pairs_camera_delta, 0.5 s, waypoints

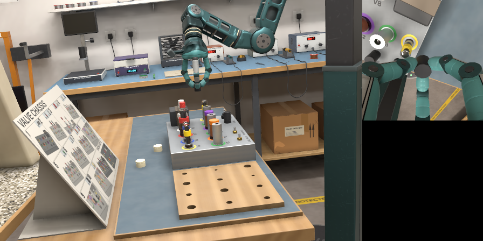R 57 -129 1464, 9 96 26, 4 -26 96, 17, tips 0 -17 151, 15 9 152, -14 8 151. Base. Camera 452, -10 -96 -26

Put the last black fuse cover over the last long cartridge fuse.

position x=+81 y=+23 z=-26 rotation rx=-1.4 ry=-14.5 rz=-4.2 grip=-15 thumb thumb_x=+0 thumb_y=+10 thumb_z=-5 index index_x=-14 index_y=-9 index_z=-8 middle middle_x=+14 middle_y=-8 middle_z=-8 | base forward=+0 left=+0 turn_left=+0.0
